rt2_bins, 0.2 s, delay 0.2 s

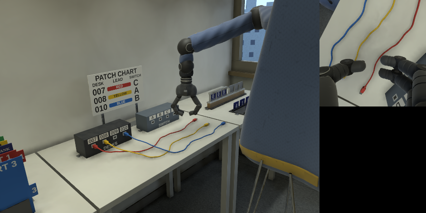R 694 -253 103, 0 3 -100, 84 55 2, 27, tips 0 -26 159, 15 24 160, -15 24 160. Base. Camera -127 712 565, 69 -65 -31, -70 -72 -5

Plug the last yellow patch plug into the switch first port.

0 121 92 109 127 128 94 209 128 128 128 128 128 128 128 128 128 128 128 128
